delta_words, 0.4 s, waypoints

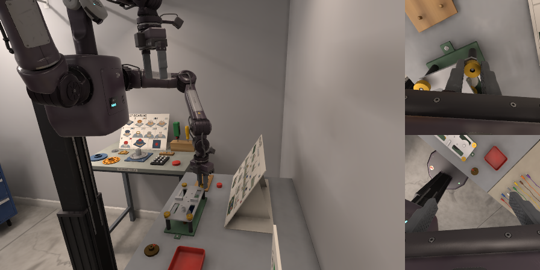R -142 16 681, 0 100 0, 54 0 -84, 110. L -27 537 923, 0 100 1, 74 1 -67, 23. Base. Camera 622, -2 30 95, 100 5 0

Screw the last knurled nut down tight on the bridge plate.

R right 0 tipaway 0 L right 1 near 1 ccw 31 open 15 B500500500
